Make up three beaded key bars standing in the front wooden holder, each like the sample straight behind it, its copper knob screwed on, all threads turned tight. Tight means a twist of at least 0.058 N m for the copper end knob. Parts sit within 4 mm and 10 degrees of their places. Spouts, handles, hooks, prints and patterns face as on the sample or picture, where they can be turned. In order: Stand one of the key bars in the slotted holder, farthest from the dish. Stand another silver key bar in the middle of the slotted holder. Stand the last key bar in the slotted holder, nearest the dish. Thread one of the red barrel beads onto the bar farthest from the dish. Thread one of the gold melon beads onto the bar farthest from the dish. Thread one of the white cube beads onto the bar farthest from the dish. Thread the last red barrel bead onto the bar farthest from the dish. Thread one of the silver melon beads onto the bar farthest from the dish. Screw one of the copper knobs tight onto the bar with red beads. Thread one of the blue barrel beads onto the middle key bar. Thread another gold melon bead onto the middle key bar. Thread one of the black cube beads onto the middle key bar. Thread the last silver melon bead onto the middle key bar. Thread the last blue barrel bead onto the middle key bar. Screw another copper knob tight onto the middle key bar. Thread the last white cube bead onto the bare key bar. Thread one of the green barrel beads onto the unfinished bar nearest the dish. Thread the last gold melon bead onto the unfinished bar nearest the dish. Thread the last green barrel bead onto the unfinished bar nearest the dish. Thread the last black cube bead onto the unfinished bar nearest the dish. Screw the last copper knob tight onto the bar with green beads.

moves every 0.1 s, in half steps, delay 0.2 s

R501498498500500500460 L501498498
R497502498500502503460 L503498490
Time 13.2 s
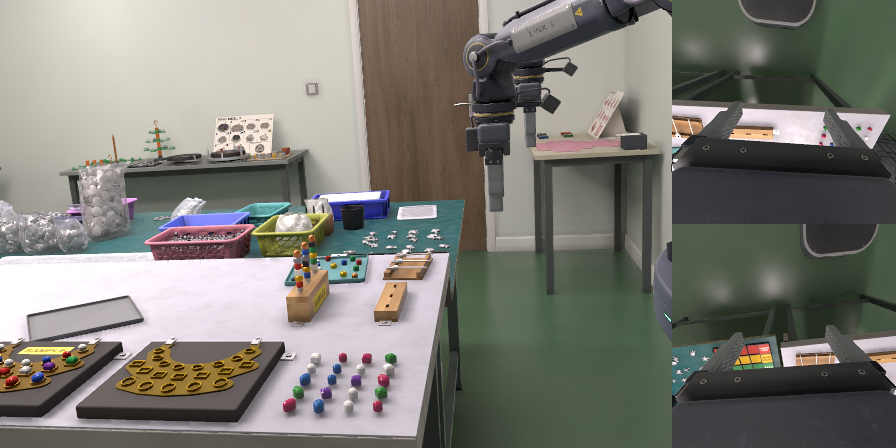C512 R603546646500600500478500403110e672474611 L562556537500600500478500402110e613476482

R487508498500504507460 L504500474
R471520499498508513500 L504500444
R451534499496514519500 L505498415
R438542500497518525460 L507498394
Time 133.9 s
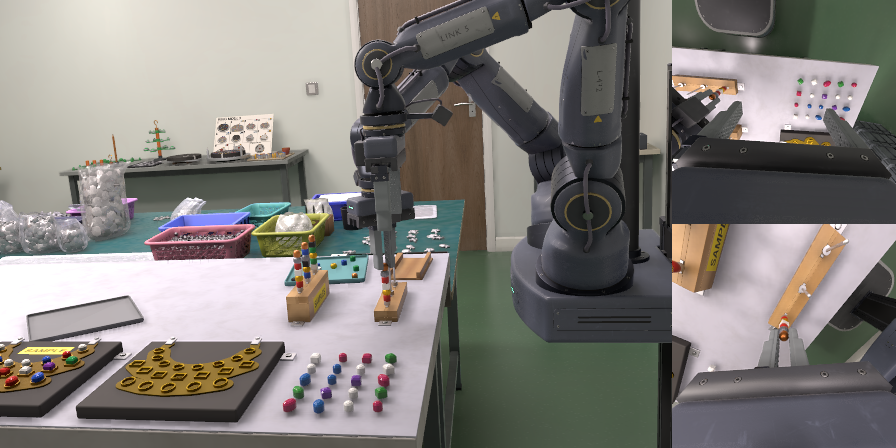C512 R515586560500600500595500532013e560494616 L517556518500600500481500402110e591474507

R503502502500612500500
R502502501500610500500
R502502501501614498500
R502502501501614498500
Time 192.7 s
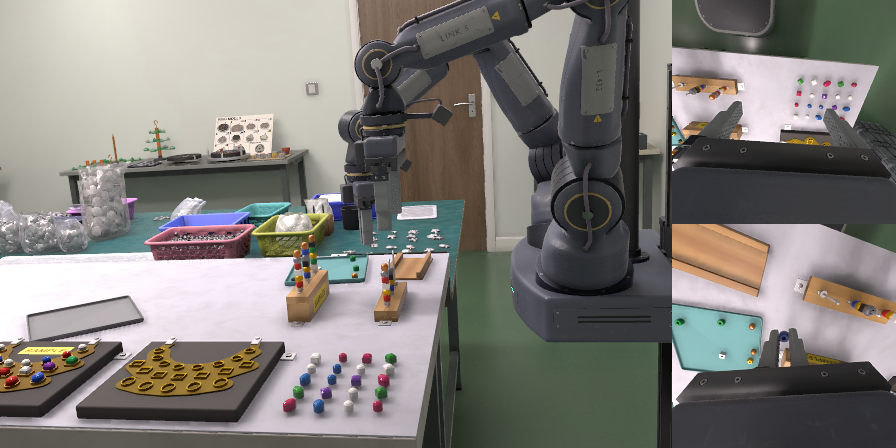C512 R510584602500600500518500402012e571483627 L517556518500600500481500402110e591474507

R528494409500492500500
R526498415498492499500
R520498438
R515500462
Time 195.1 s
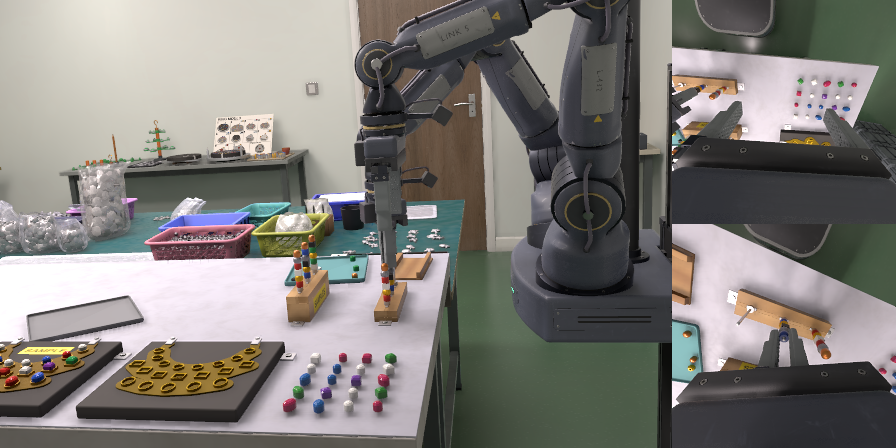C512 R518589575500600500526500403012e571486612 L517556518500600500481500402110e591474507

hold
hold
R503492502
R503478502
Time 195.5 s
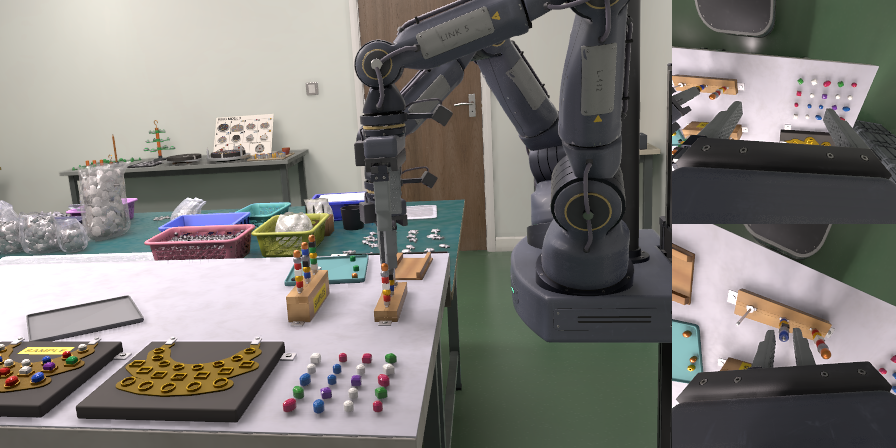C512 R518589575500600500526500403023e571486612 L517556518500600500481500402110e591474507

R501472508500496500500
R495476521500488500500
R489486536500478500496
R483494552500470500500
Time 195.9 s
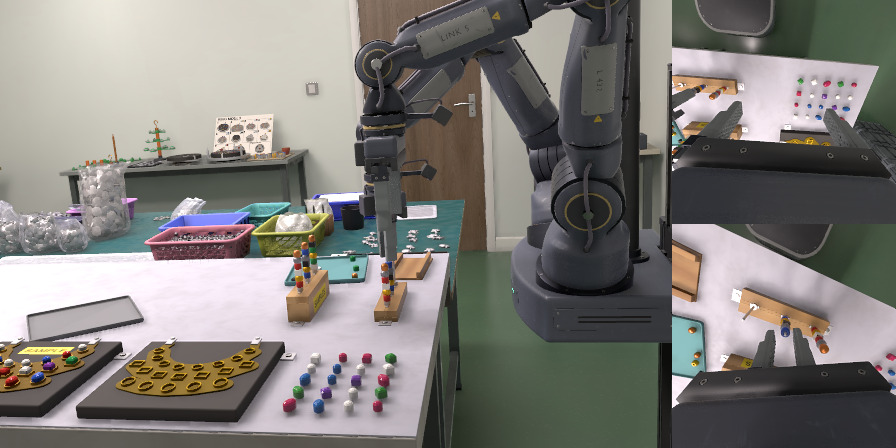C512 R518585576500600500528500404023e572485613 L517556518500600500481500402110e591474507

R482502563500464500500
R479508566500462500500e488502538
R479518564500462500500
R479526566500460500500
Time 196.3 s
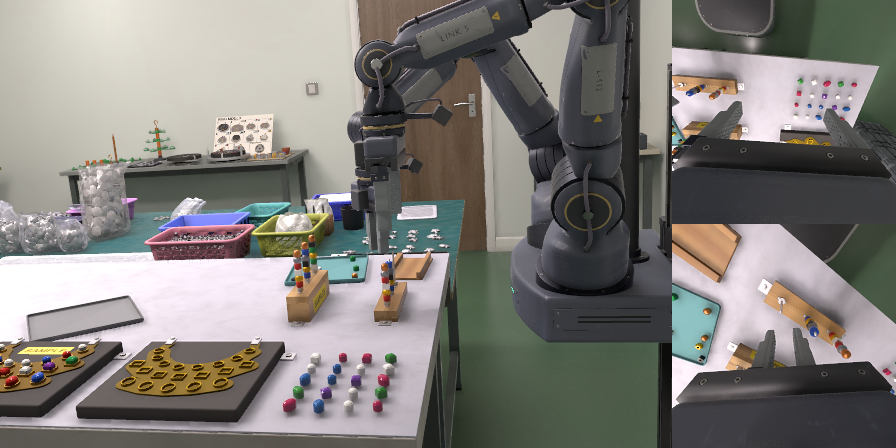C512 R514585587500600500549500413019e570484621 L517556518500600500481500402110e591474507

R481530565500460500500
R481532565499460502500
R479534566499460502500
R481532565500462500500
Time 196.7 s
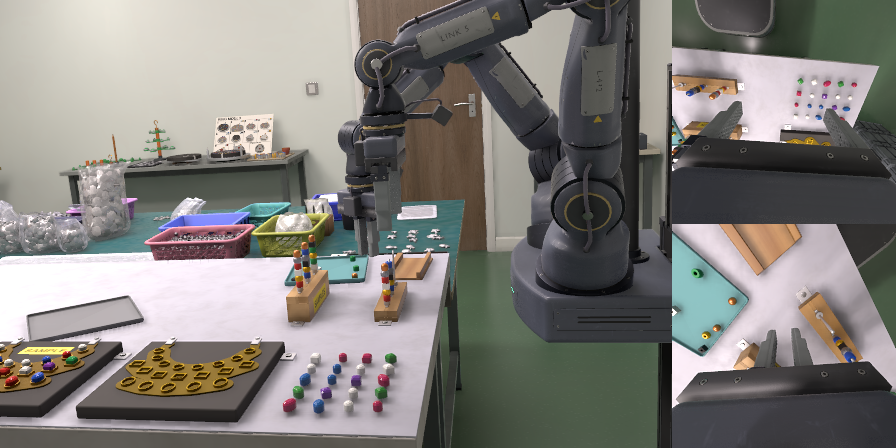C512 R508590600500600500573500431019e566486629 L517556518500600500481500402110e591474507

R480530562500464500500
R481530560500464500500
R483526552502468501500
R489518536502478501500
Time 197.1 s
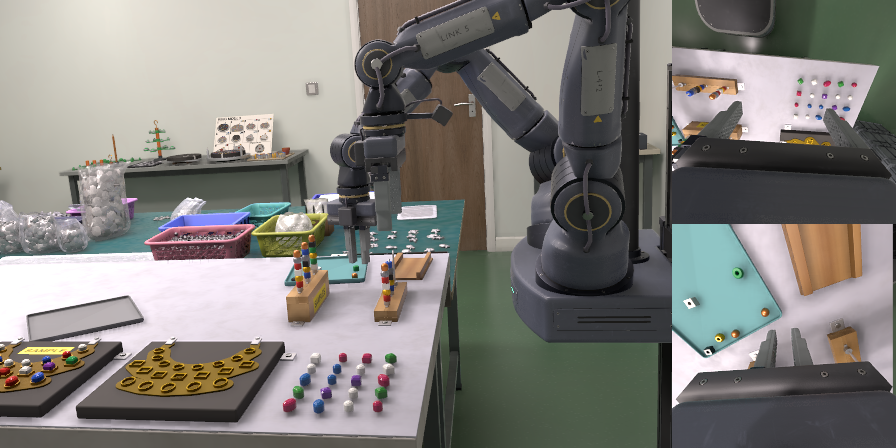C512 R504598614501600500589499454019e561490638 L517556518500600500481500402110e591474507

R495510521500488500500
hold
hold
hold
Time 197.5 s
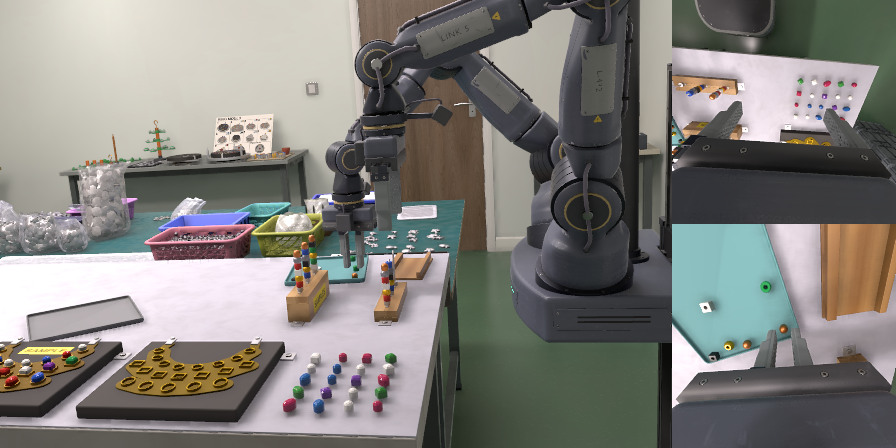C512 R501601621501600500595499468019e558494643 L517556518500600500481500402110e591474507

hold
R502504501
R502510501
R502516501
R502520501
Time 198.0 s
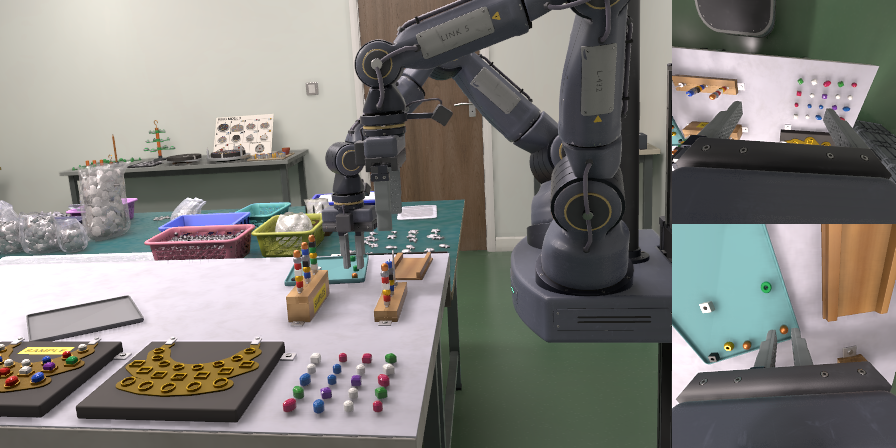C512 R501602621501600500595499468019e558494643 L517556518500600500481500402110e591474507

R500516503
R498508503
R493500503
R492498504
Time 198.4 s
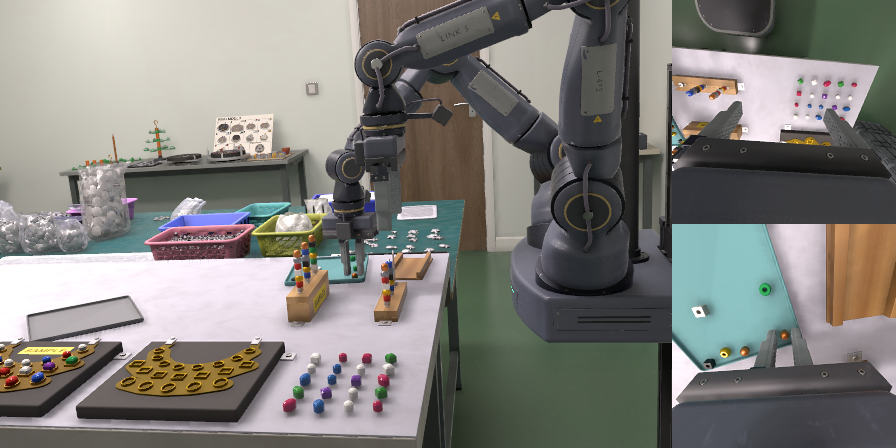C512 R501606621501600500595499467019e556496643 L517556518500600500481500402110e591474507

R491498506
R492500504
R496502502
R502502501
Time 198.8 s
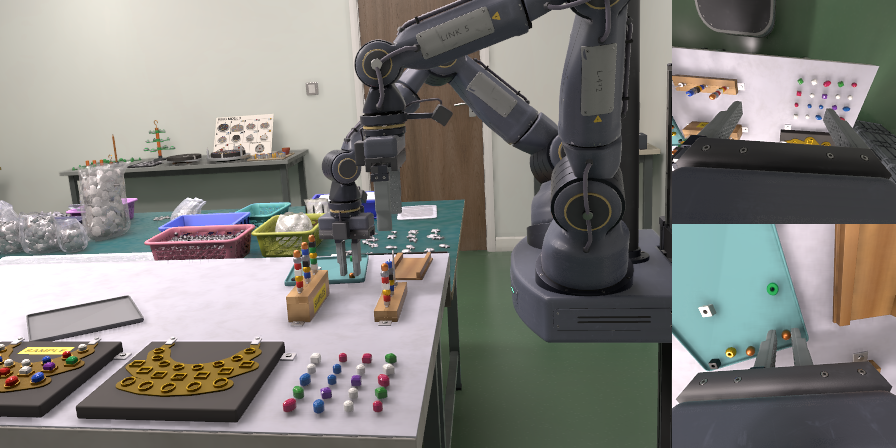C512 R499606622501600500595499467019e555497643 L517556518500600500481500402110e591474507

R504506501
R506508499
hold
hold
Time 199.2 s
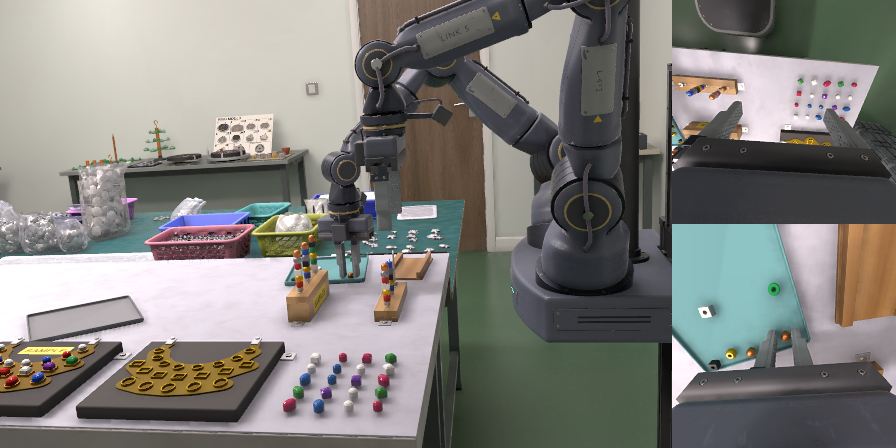C512 R499607622501600500595499467019e554497643 L517556518500600500481500402110e591474507

hold
R502498501499498502481
hold
R502498501500500500500
hold
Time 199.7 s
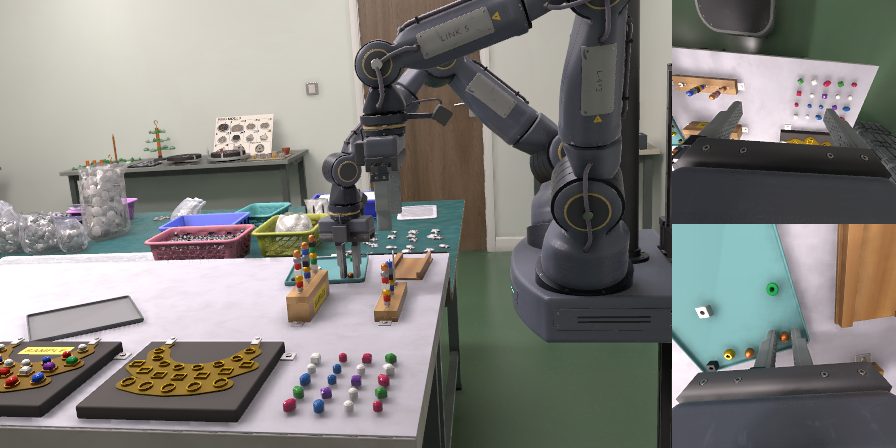C512 R499607621500600500595500468019e554497643 L517556518500600500481500402110e591474507

hold
hold
R503492500
R503478500
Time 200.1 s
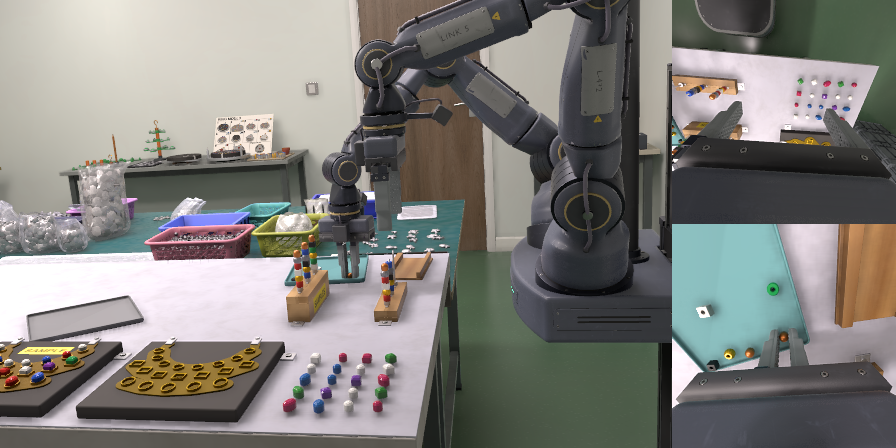C512 R499607622500600500595500468012e554497643 L517556518500600500481500402110e591474507

R504466498500498500500
R506460492500494500500
R511462478500486500500
R517468466500476500500
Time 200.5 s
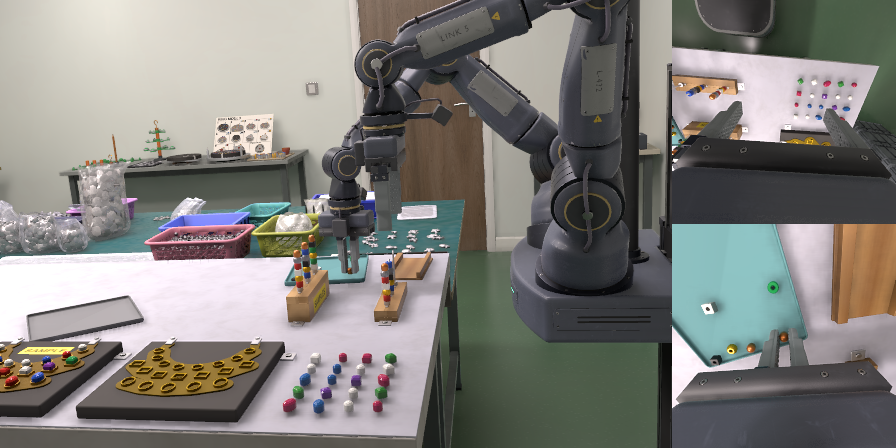C512 R499603621500600500595500468012e556496643 L517556518500600500481500402110e591474507

R521472454500468500500
R521472451500464500500
R522470449500462500500
R523470450500464500500
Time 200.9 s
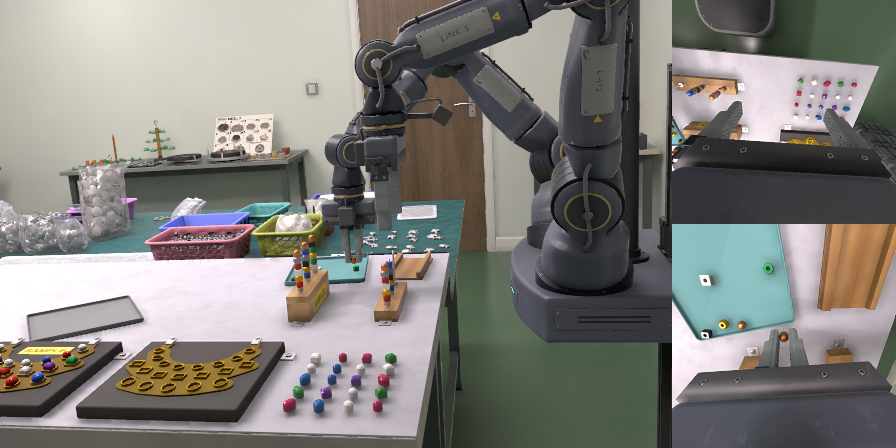C512 R502596615500600500599500484012e559492642 L517556518500600500481500402110e591474507

R523470448499466502500
R523470448500464500500
R523472450500464500500
R522470449498464499500
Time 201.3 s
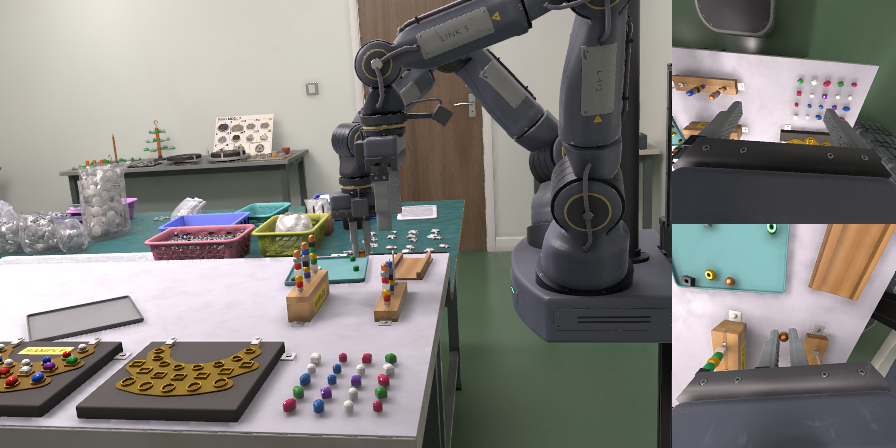C512 R506590603500600500599500511012e562490639 L517556518500600500481500402110e591474507

R525472449498464499500
R523478448500464500500
R523484448500464500500
R522490449500464500500
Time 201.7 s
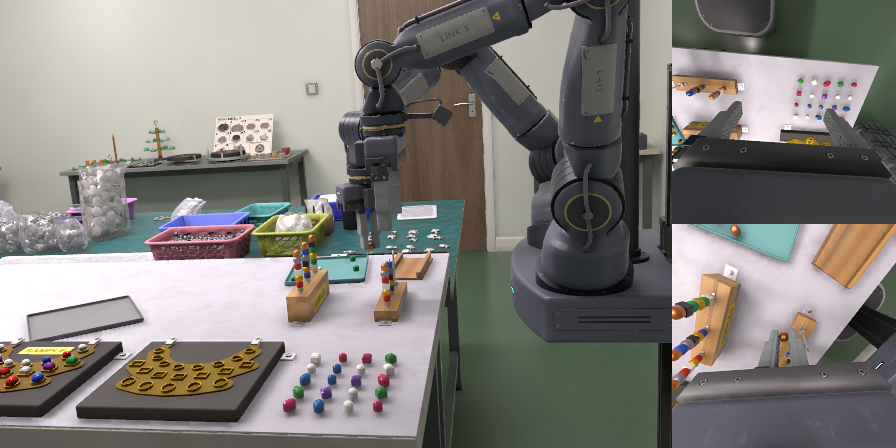C512 R511584592501600500593500537012e563488637 L517556518500600500481500402110e591474507

R522496452499464502500
R521498454499468502500
R519500460500472500500
R513500475500482500500
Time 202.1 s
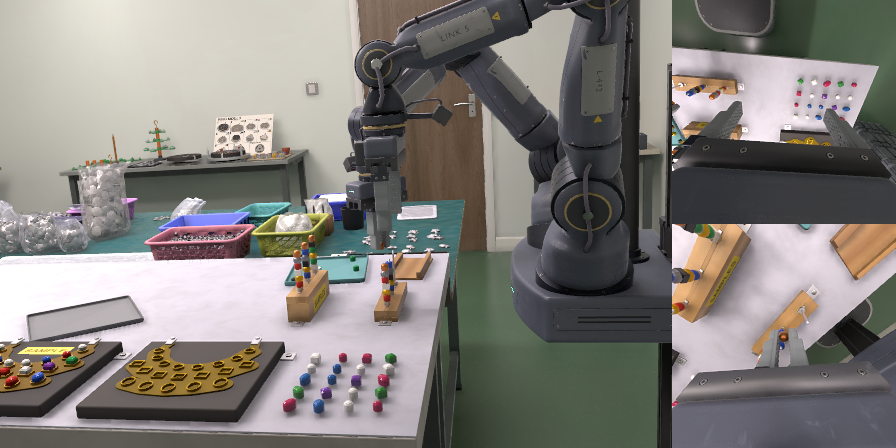C512 R515582581500600500580500560012e563489633 L517556518500600500481500402110e591474507

R508498486498466499500
R505498496498430499500
R503500502500404500500
R500500503499396502500
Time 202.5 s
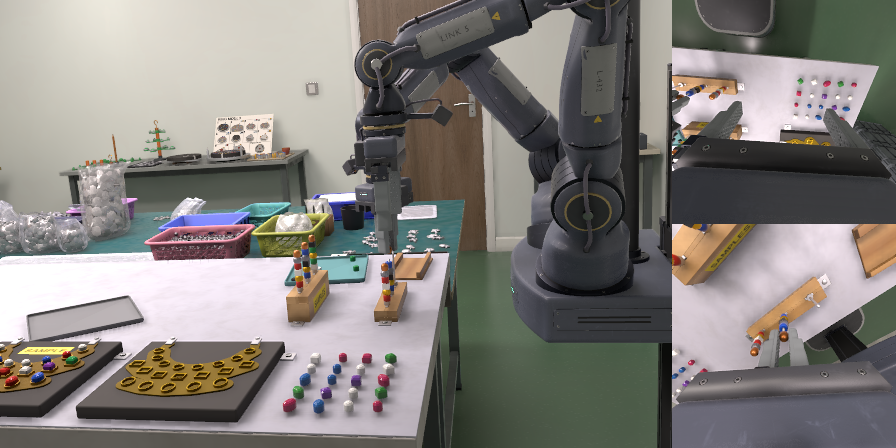C512 R518582574500600500565500576012e562490630 L517556518500600500481500402110e591474507

R502498501499394502500e484514518
R503498502500392500500
R503498502500394500500
R500500503500392500500
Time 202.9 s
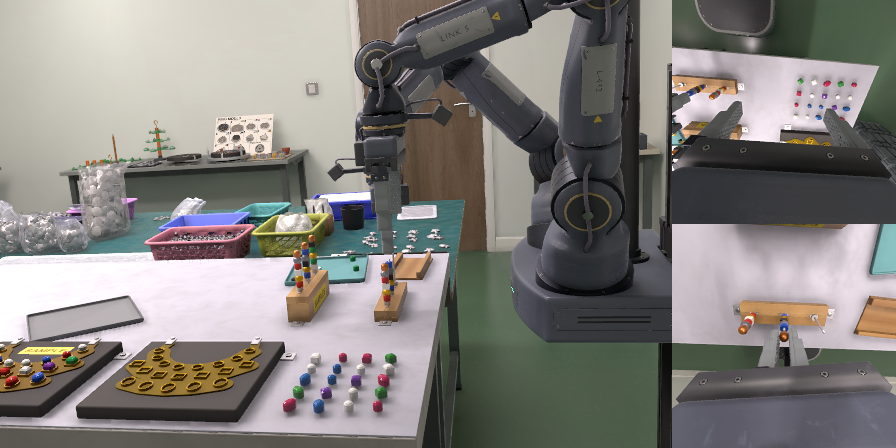C512 R518582575500600500496500600012e558493635 L517556518500600500481500402110e591474507

R502498501500416500500
R502498501500458500500
hold
hold
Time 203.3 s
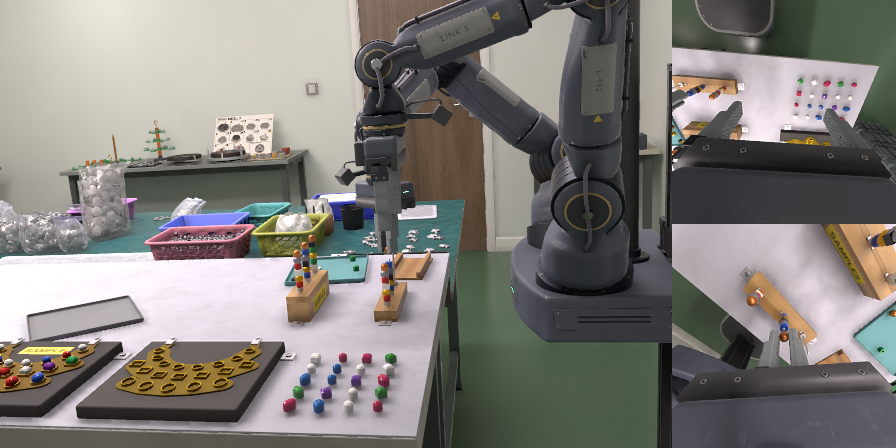C512 R518582575500600500430500572012e554497639 L517556518500600500481500402110e591474507

R502502501
R503506502
R503510502
R503510502
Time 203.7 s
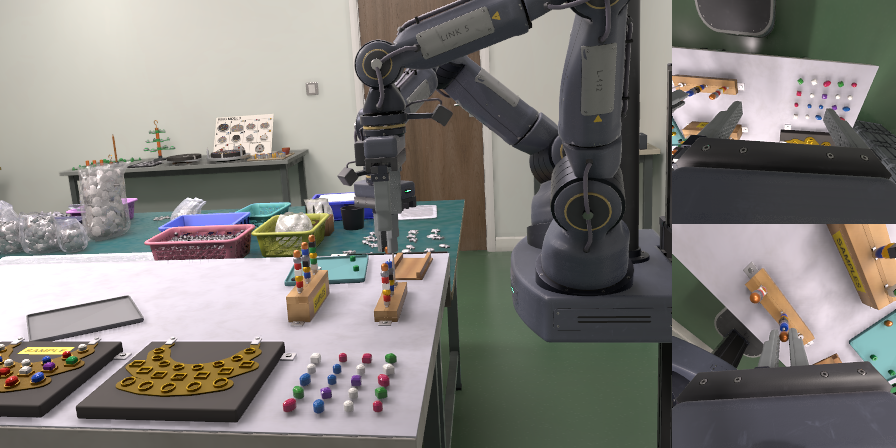C512 R518582575500600500427500569012e554497639 L517556518500600500481500402110e591474507

R503510502
R502510501
R503508500
R503504500
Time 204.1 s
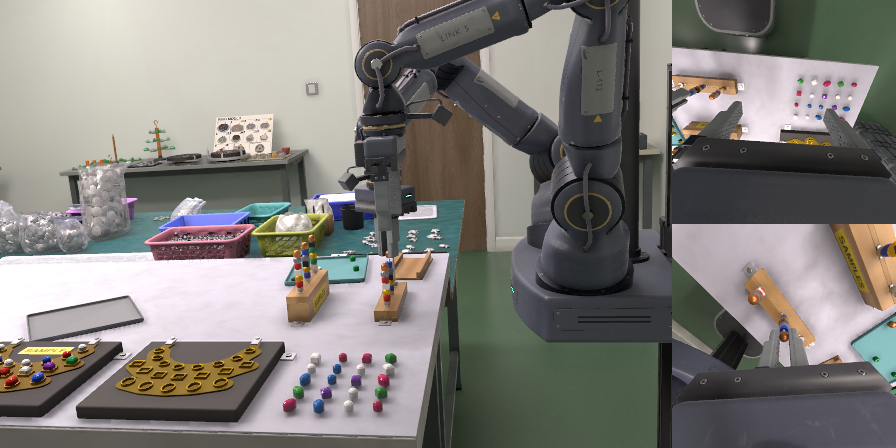C512 R518585575500600500427500569012e553498639 L517556518500600500481500402110e591474507

R503504502
hold
hold
R503504502500544500500
R503504502500590500500
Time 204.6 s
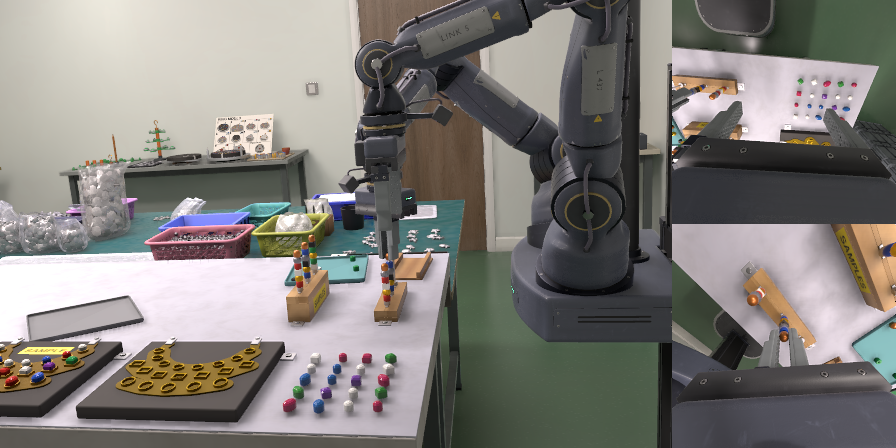C512 R518586575500600500427500569012e553498639 L517556518500600500481500402110e591474507

R504504501500612500500
R503504500500614500500
R502504501500614500500
R502504501500614500500
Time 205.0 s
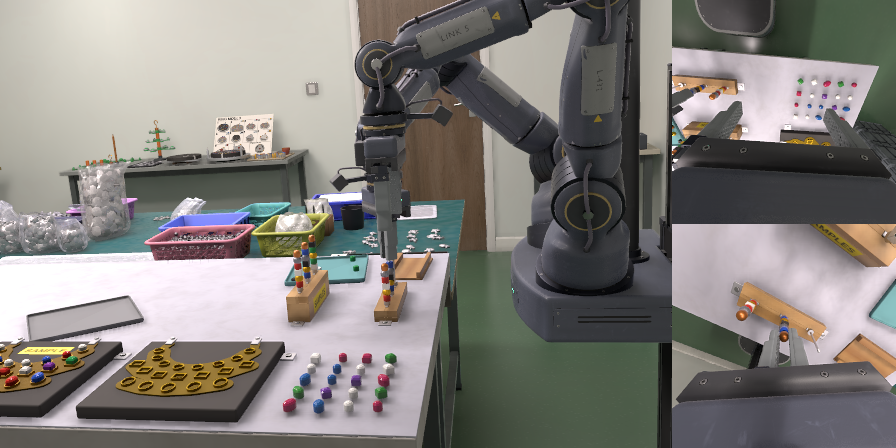C512 R518586575500600500471500596012e556495636 L517556518500600500481500402110e591474507

R503504502500612500500
R504504501500614500500
R504504501500612500500
R502504501500614500500
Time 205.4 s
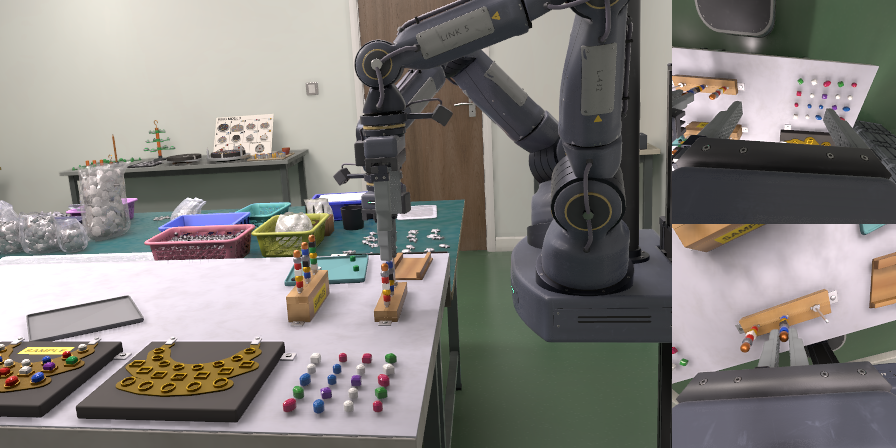C512 R518586575500600500551500586012e560491631 L517556518500600500481500402110e591474507

R502504501500614500500
R503504502500614500500
R503504502500614500500
R502504501500612500500e521492461
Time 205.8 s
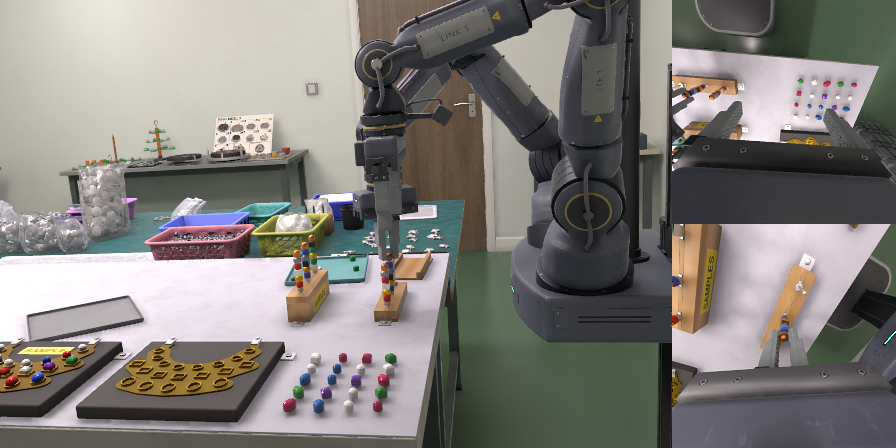C512 R518586574500600500598500521012e564488625 L517556518500600500481500402110e591474507

R502504501501614498500
R503504502500614500500
R503504502500612500500
R503504502500614500500
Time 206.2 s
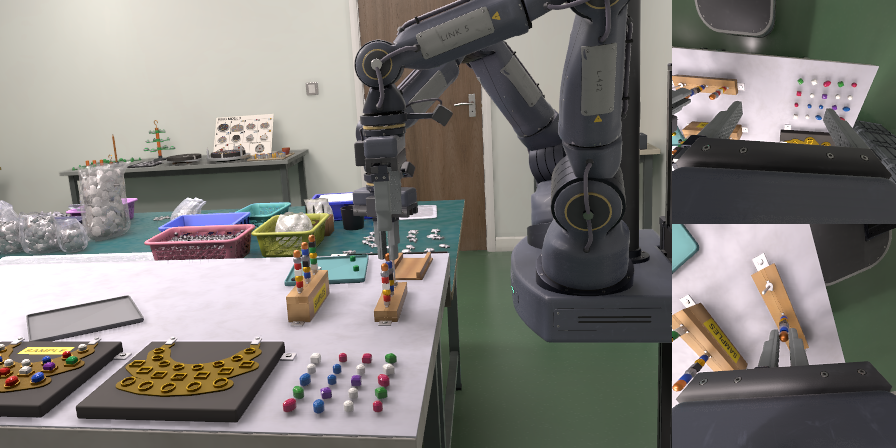C512 R518586574500600500581500442012e569486618 L517556518500600500481500402110e591474507

R503504502500614500500
R504504501500612500500
R504504501500612500500
R503504502500614500500
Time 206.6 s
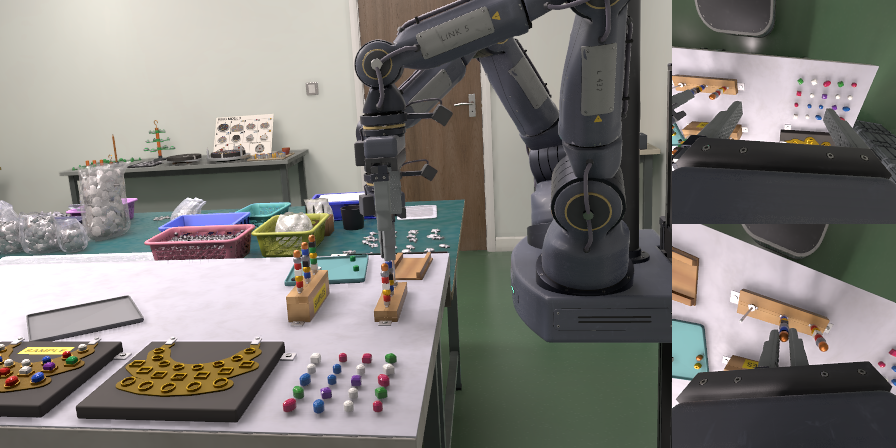C512 R518586575500600500513500401012e573485611 L517556518500600500481500402110e591474507

R503504502500614500500e523506455
R503504502500616500500
R504504501500612500500
R504504501500614500500
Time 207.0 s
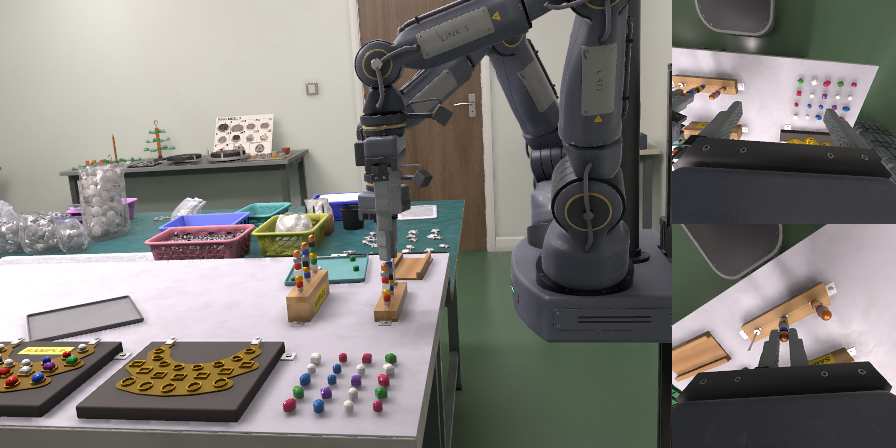C512 R518586575500600500436500423012e578485603 L517556518500600500481500402110e591474507

R503504502500614500500
R503504502500614500500
R503504502500612500500
R504504501500606500500
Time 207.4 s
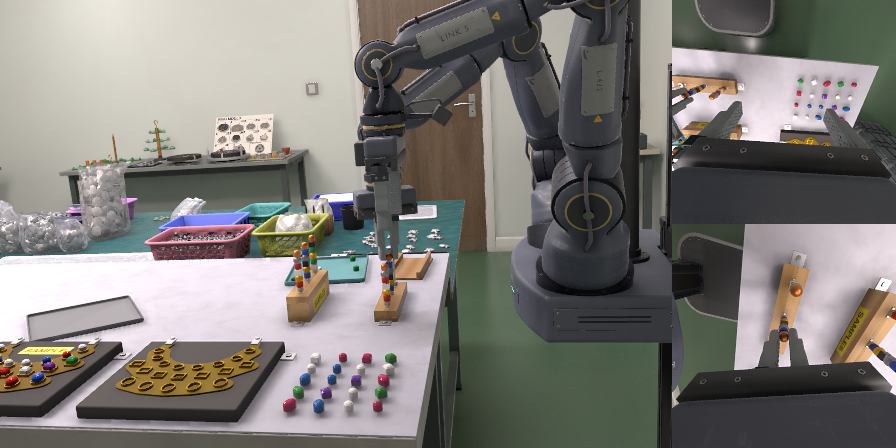C512 R518586575500600500400500495012e582487595 L517556518500600500481500402110e591474507

R504504501500568500500
R504504501500526500500
hold
hold
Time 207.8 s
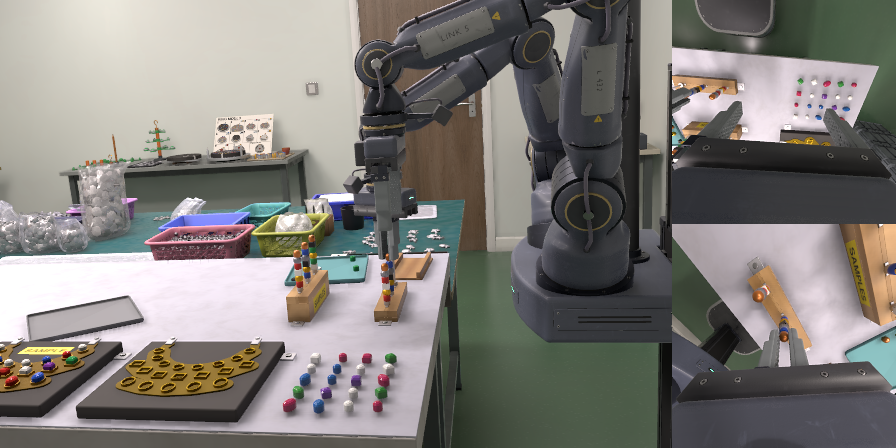C512 R518586575500600500420500560012e586490588 L517556518500600500481500402110e591474507

R503504502500500500510
R503504502500500500507
hold
hold
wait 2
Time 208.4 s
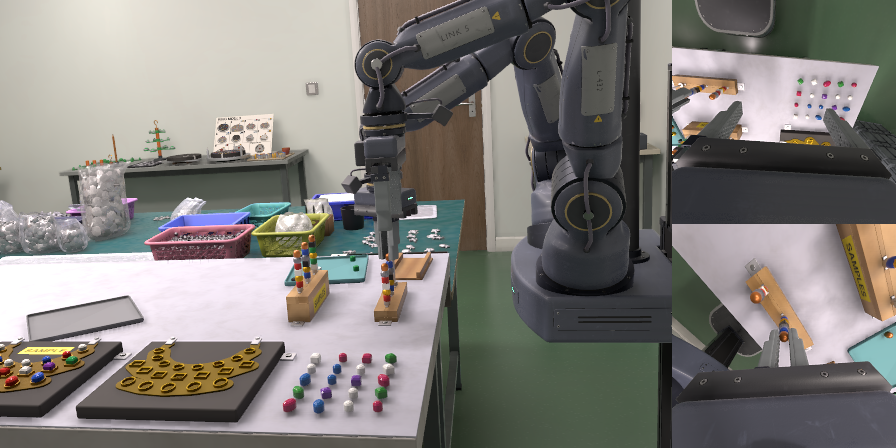C512 R518586575500600500421500562014e586490588 L517556518500600500481500402110e591474507

R503498500500492500500
R503498500500454500500
R502498501500412500500
R502498504500392500500e485486534
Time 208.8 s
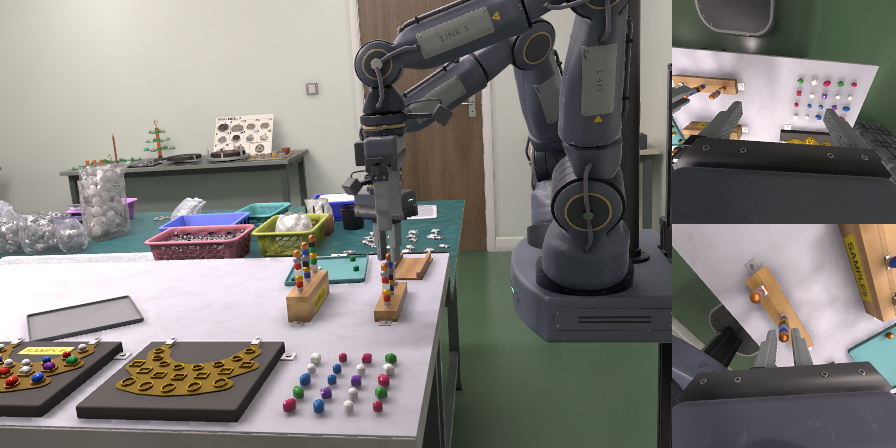C512 R518587575500600500420500560019e586490588 L517556518500600500481500402110e591474507

R502496501499388502500
R502498501499386502500
R503498502500388500500
R503498502500388500500
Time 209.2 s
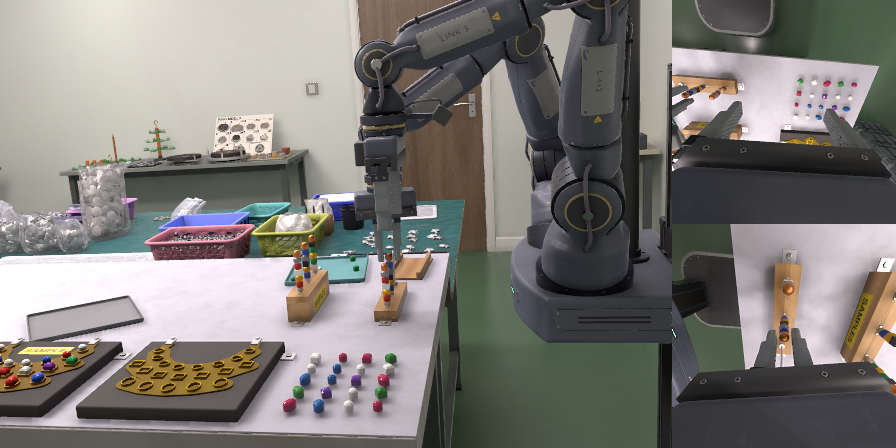C512 R518586575500600500400500492019e583488595 L517556518500600500481500402110e591474507

R502498501500390500500
R502498501500388500500
R502498501500386500500
R502498501500386500500
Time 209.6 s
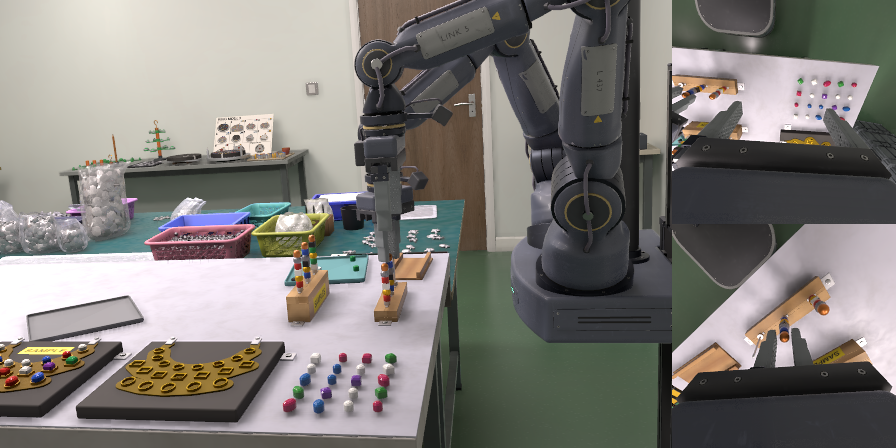C512 R518586575500600500439500421019e578485603 L517556518500600500481500402110e591474507

R502498501500388500500
R503498502500386500500
R503498502500386500500e481504530
R503498502500386500500
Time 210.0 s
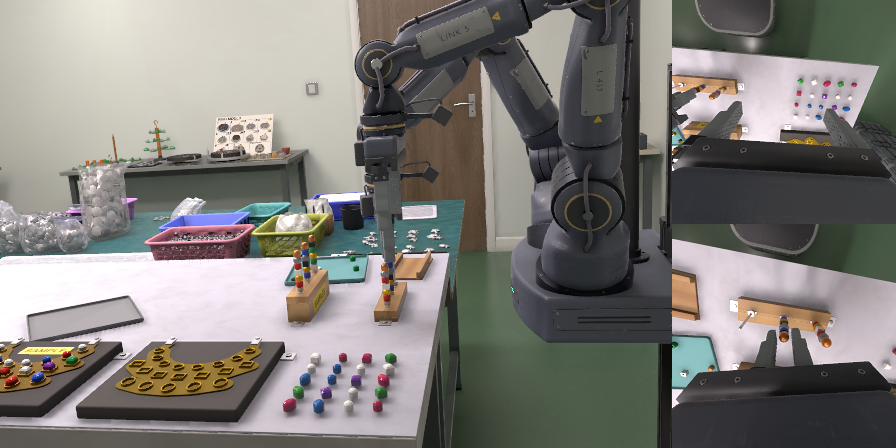C512 R518586575500600500517500402019e573485611 L517556518500600500481500402110e591474507

R503498500500388500500
R502498501500388500500
R502498501500386500500
R502498501500388500500
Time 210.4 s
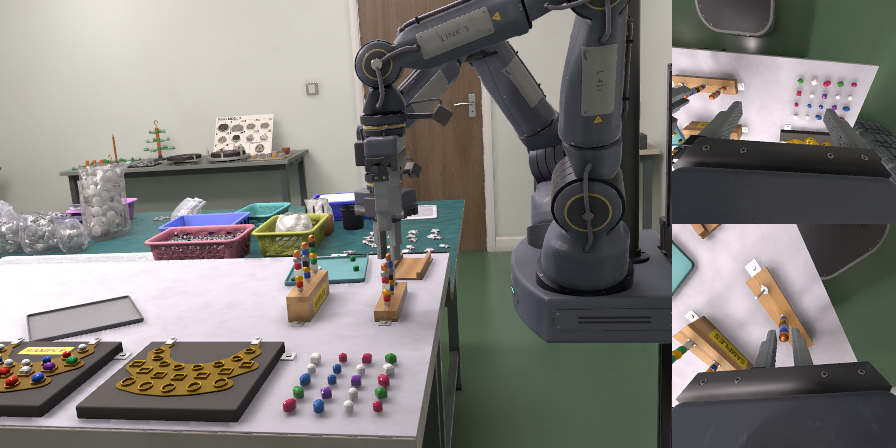C512 R518586575500600500584500446019e569486618 L517556518500600500481500402110e591474507

R503500502500388500500
R503500502500386500500
R503500502500386500500
R502498501500390500500
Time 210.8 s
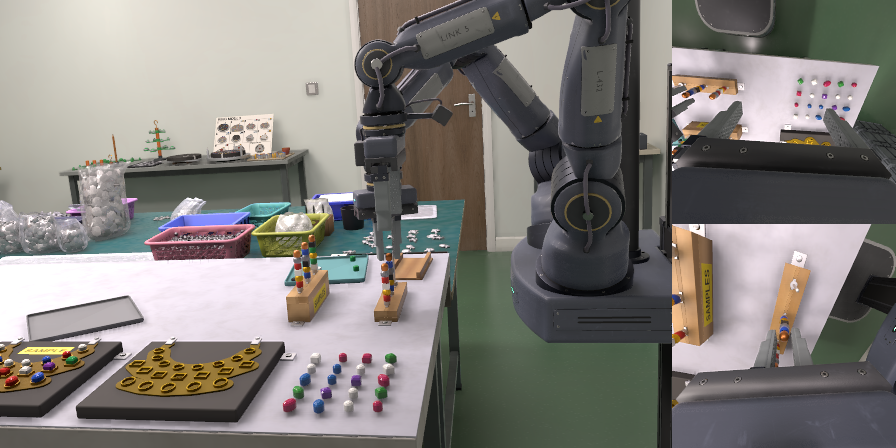C512 R518586575500600500596500527019e564489625 L517556518500600500481500402110e591474507

R502498501500388500500
R502498501500388500500
R503498500498388499500e482516522
R503498500498386499500
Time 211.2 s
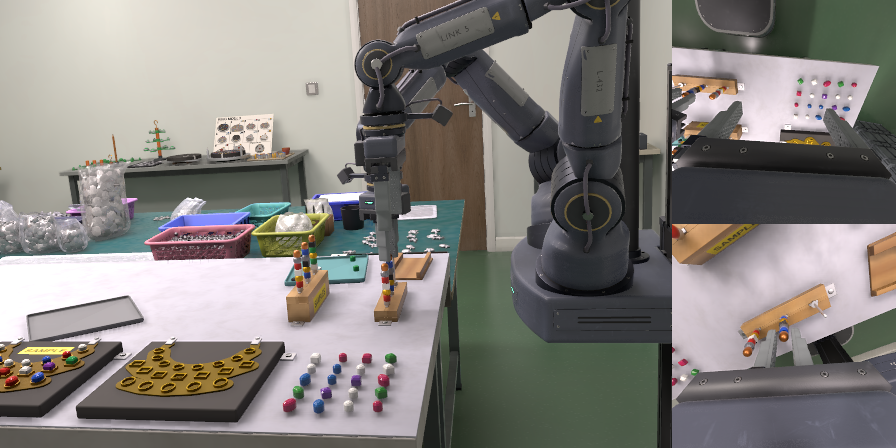C512 R518586575500600500545500590019e559492631 L517556518500600500481500402110e591474507

R502498501500386500500
R502498504499388502500
R503498502499394502500
R503500502500432500500
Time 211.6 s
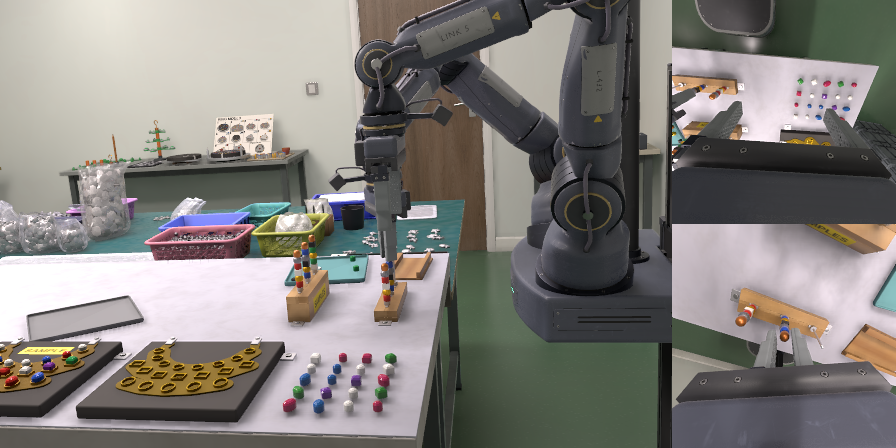C512 R518586574500600500464500593019e555496636 L517556518500600500481500402110e591474507

hold
R502498501500496500500
hold
hold
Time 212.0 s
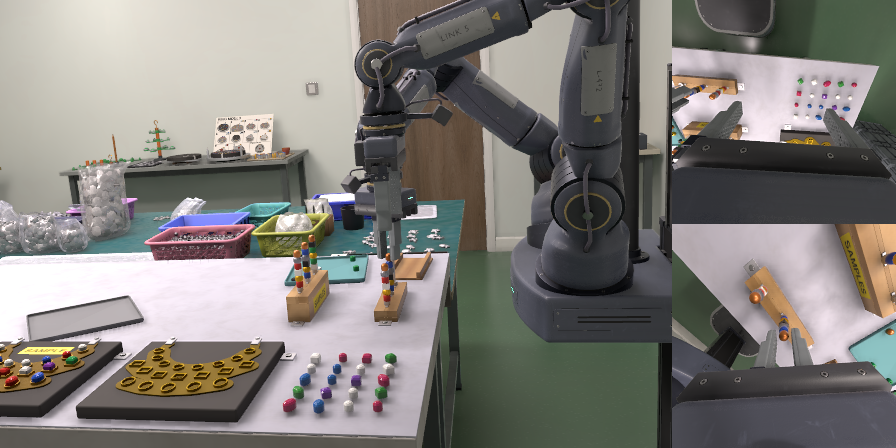C512 R518586575500600500423500564019e553499639 L517556518500600500481500402110e591474507

R502500501500502500487
hold
R502498501500500500500
hold
hold
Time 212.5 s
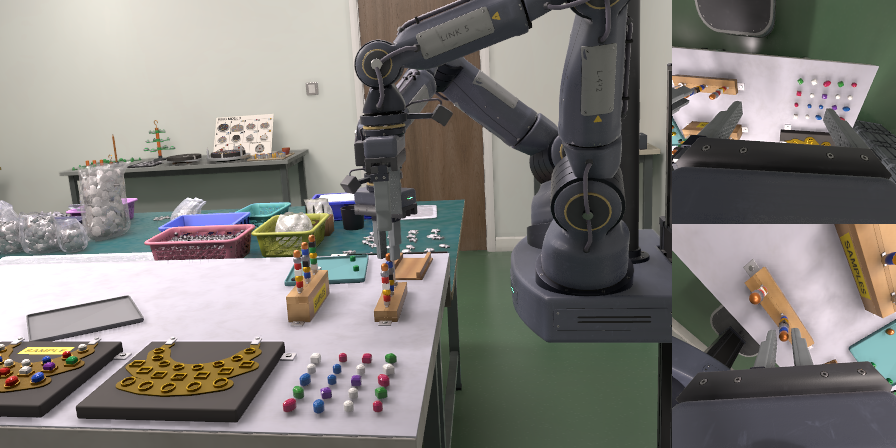C512 R518586575500600500423500564014e553499639 L517556518500600500481500402110e591474507

hold
R503500502500508500500
R503500502500546500500
R503498500500588500500
R503498500500610500500
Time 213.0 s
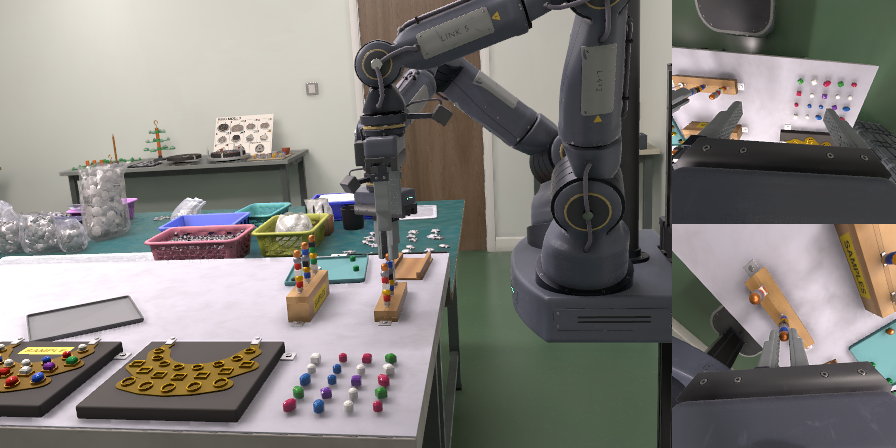C512 R518586575500600500424500565012e553499639 L517556518500600500481500402110e591474507

R502500501500612500500
R503500502500614500500
R503500502500614500500
R502500501502614501500
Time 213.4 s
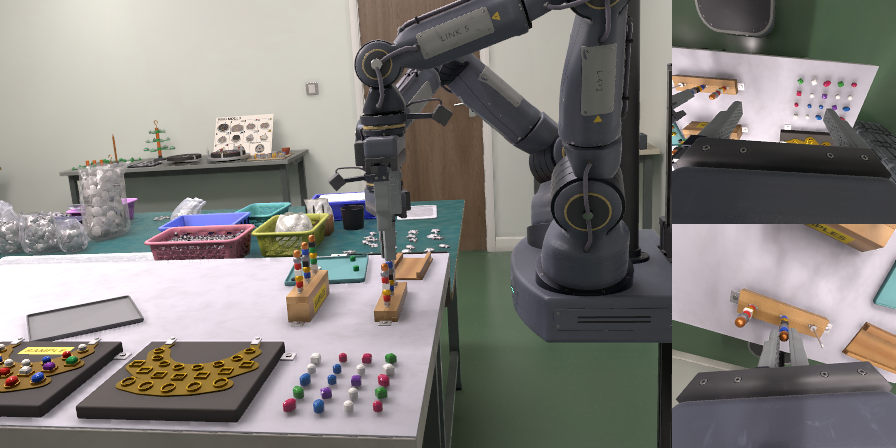C512 R518586575501600500487500599012e556495635 L517556518500600500481500402110e591474507

R502500501502610501500
R502500501500614500500
R503500502500612500500
R503500502500614500500
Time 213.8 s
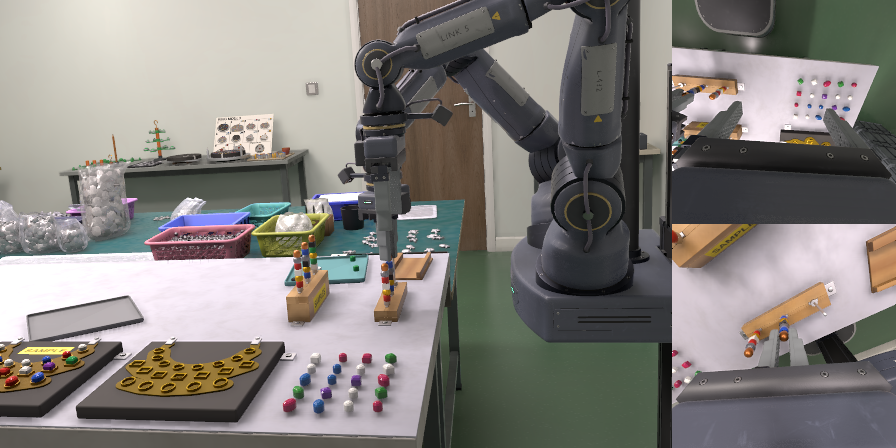C512 R518586574500600500565500576012e561491629 L517556518500600500481500402110e591474507

R503500502500612500500
R502500501500614500500
R502500501500612500500
R502500501500612500500e524492460
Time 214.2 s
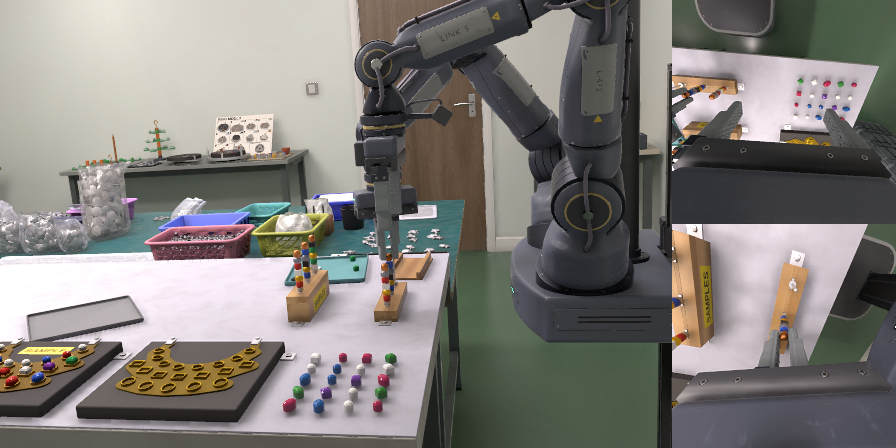C512 R518586575500600500600500503012e565488624 L517556518500600500481500402110e591474507

R503500502500612500500
R502500501502614501500
R502502501501612498500
R503502502500610500500
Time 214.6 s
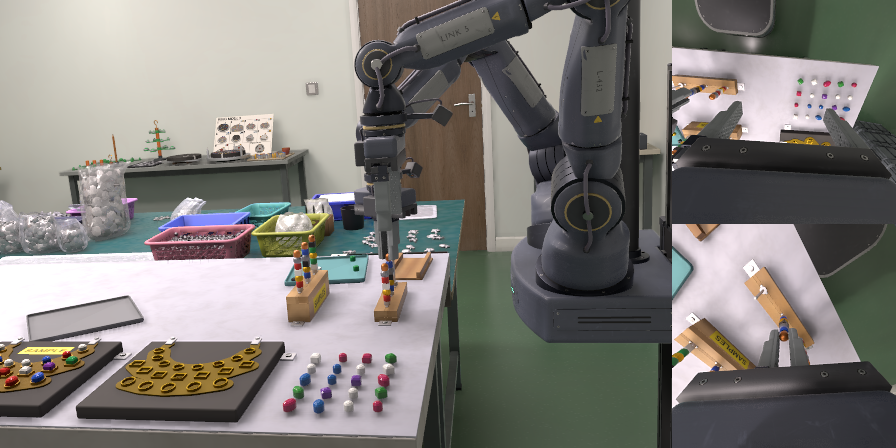C512 R518586575500600499569500428012e570486616 L517556518500600500481500402110e591474507

R503502502500612500500
R503502502500614500500
R503502502500612500500
R503502502500612500500
